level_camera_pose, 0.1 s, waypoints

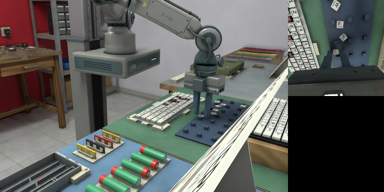R 183 297 700, 1 100 0, 79 -1 -61, 24. Base. Camera 324, 0 33 94, 100 -1 0
R546574425501600500579499439024 B500500500

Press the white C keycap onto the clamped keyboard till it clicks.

R546576425501600500578500438021
